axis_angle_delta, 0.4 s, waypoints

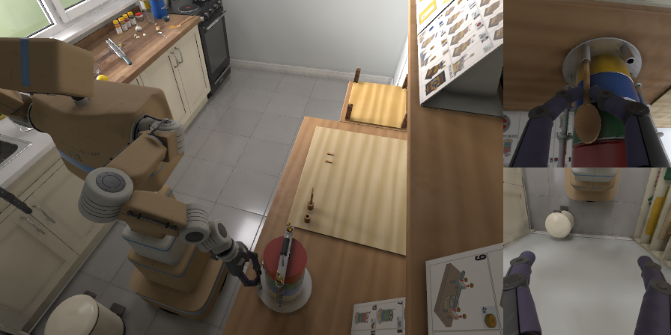R 344 -29 393, 0 0 -100, 0 100 0, 126, tips 0 -74 146, 0 74 147. L 235 611 109, -5 45 -89, -100 -9 1, 3, tips 0 10 146, 0 -10 146. Base. Camera 534 755 957, -62 -26 -74, -31 95 -7

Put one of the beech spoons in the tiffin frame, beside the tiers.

right position: 0.0 0.0 0.0
left position: -0.1 0.0 -1.1; gripper: 0.0; thumb: 0.0 -1.2 -0.5; index: 0.0 1.8 -0.8
base: 0.0 0.0 0.0
